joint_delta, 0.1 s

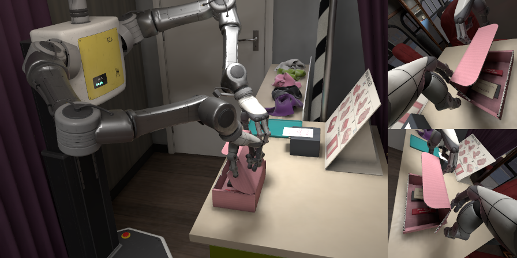R joints 62 50 -65 98 77 -52 -1, 691 -135 1002, -2 -4 -100, 51 86 -5, 49, tips 13 18 134, 26 83 135, 7 84 135, -11 43 72. L joints 97 47 -126 108 20 -27 105, 660 71 998, 4 -3 -100, -86 52 -5, 50, tips 13 -18 134, 26 -84 135, 7 -84 135, -11 -43 71. Torso joints 824. Base. Camera 995 -1055 1581, -41 81 -41, 91 42 -7

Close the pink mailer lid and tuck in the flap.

R488505500522459512551500t500500500i500500500m500500500r500500500 L499492505505502478509500t500500500i500500500r500500500 B500500500
